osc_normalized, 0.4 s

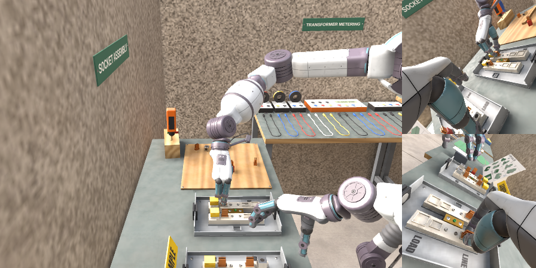R 713 95 905, 1 3 -100, 5 100 3, 0, tips 21 48 152, 24 70 154, 9 56 79. L 557 345 972, 32 -4 -95, -84 45 -30, 119, tips 21 14 152, 30 -130 154, 6 -130 154. Base. Camera 698 1068 1592, 8 -91 -41, -100 -9 -1

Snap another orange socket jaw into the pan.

[0.001, 0.000, 0.055, 0.000, 0.000, 0.000, 0.99, -0.029, -0.191, 0.082, -0.038, 0.186, 0.084, 0.000, 0.000, 0.000, 0.000, 0.000, 0.000, 0.000, 0.000, 0.000, -1.00, 0.000, 0.000, 0.000, 0.000, 0.000, 0.000, 0.000, 0.000, 0.000, 0.000, 0.000, 0.000]
